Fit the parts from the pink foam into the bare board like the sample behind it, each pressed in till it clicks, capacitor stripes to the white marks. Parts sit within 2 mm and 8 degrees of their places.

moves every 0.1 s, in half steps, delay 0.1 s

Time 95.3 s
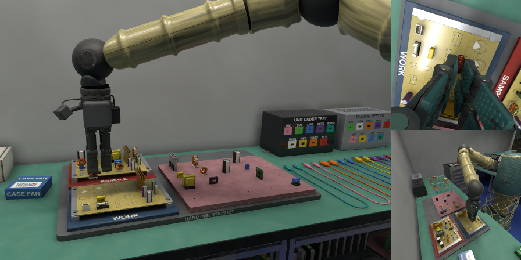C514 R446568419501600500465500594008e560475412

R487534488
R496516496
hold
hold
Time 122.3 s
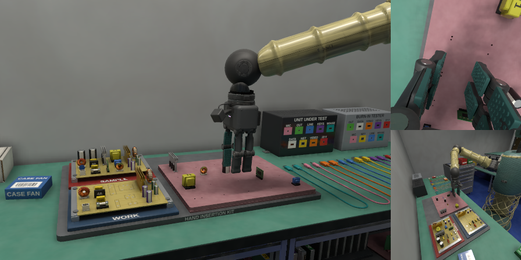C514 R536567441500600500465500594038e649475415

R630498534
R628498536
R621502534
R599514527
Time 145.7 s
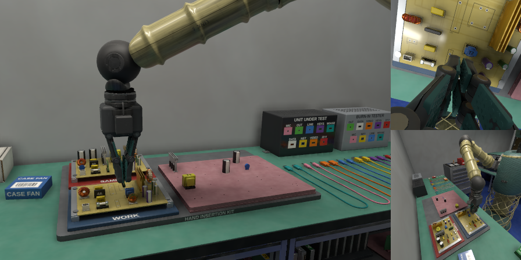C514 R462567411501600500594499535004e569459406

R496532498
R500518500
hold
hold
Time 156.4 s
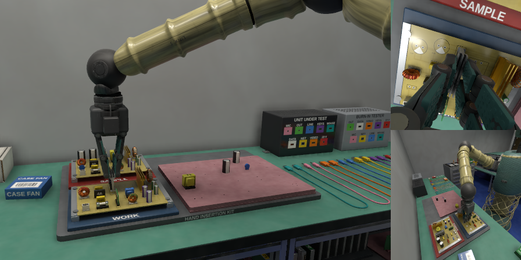C514 R453570429501600500594499535011e563468409

R500514500
R500518500
hold
hold
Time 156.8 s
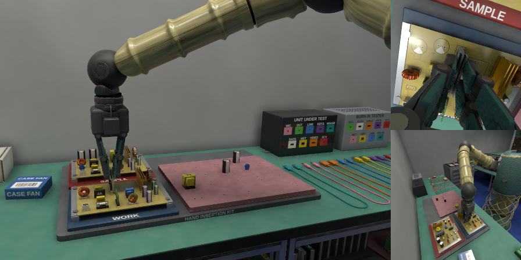C514 R453570429500600501594499535011e563468409

R499506501
R499498501
R499496501
hold
R499502499
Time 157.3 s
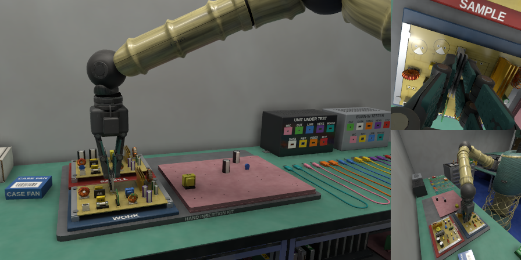C514 R453570429501600500594499535011e563468409

R500510500
R500514500
R500512500
hold
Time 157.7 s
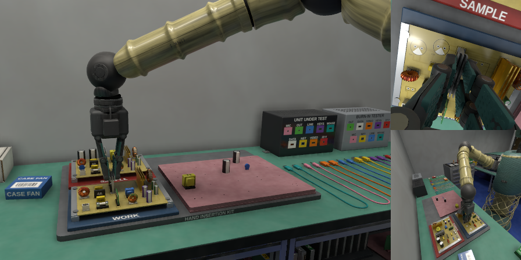C514 R453571429501600500594499535011e562468410

R500510500
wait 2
R500514500
R500520500
R500524500
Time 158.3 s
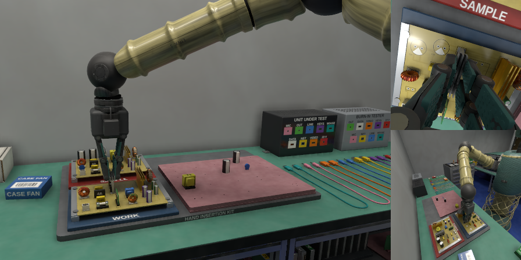C514 R453571429501600500594499535011e562469410

R500526500
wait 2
R500514500
R500502500499500499510
R500500500500500500506
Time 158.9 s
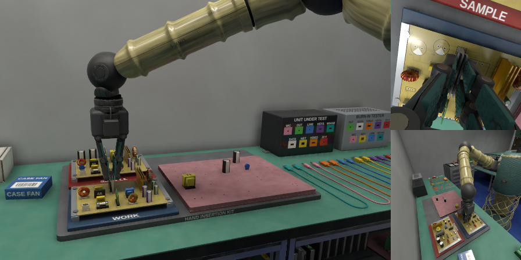C514 R453571429501600500594499535011e563469410

hold
R500498500500500500500
R500496500
R500486500
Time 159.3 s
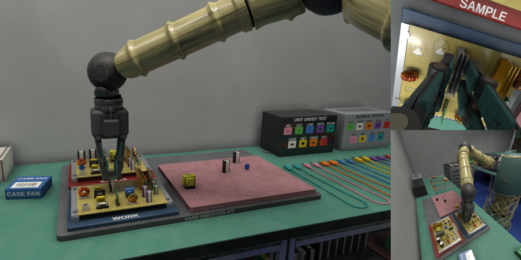C514 R453571429501600500594499535017e563468410

R500476500
R501480499
R501492499
hold
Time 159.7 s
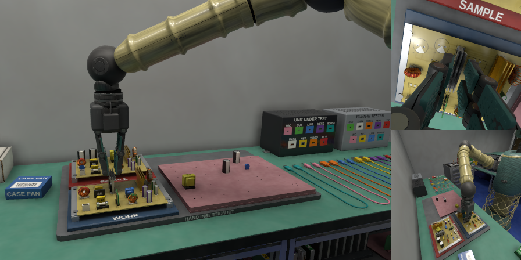C514 R453567429501600500594499535017e564467409

R499498499500500500483
R500498497
hold
hold
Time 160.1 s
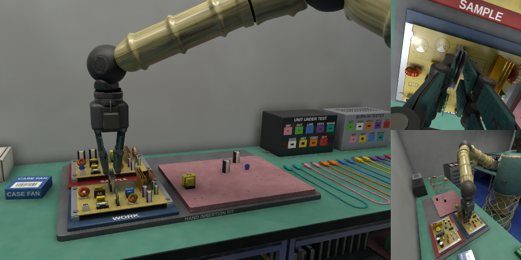C514 R453567429501600500594499535006e564467409

hold
R500504500
R500506500
R500506500
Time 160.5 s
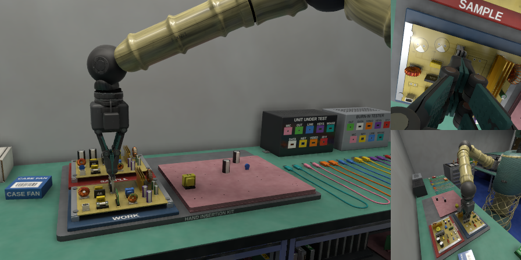C514 R453568429501600500594499535000e564467409

hold
hold
hold
R500508500e495498497
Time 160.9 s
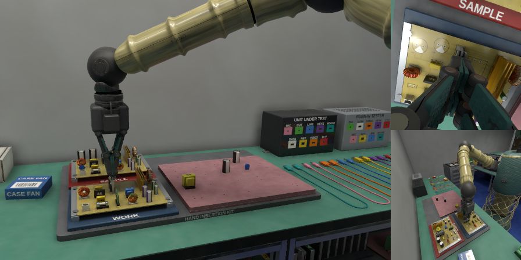C514 R453568429501600500594499535000e563467409

R500518500
R499522499
R500526500
R500528500
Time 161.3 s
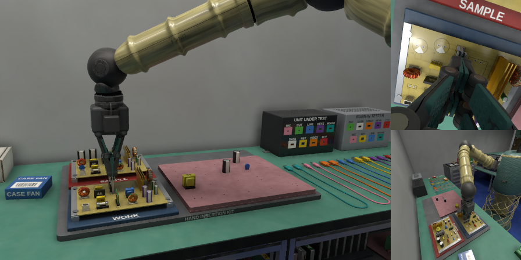C514 R453569429500600501594500535000e563467409

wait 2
R500534500
R500540500
R500542500
R500546500
